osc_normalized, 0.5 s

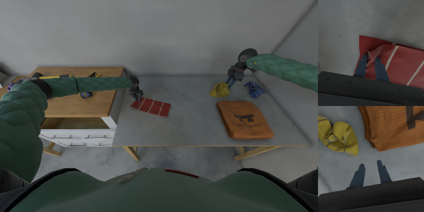R 737 -517 1021, 0 1 -100, -100 0 0, 32. L 758 189 814, -1 -1 -100, -29 -96 1, 21. Base. Head 0 53. Camera 137 -4 1553, 60 0 -80, 0 -100 0

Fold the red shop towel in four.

[0.000, 0.000, 0.000, 0.000, 0.000, 0.000, 0.42, 0.001, -0.002, 0.000, 0.006, 0.002, 0.011, 0.72, 0.000, 0.000, 0.000, 0.000, 0.000]
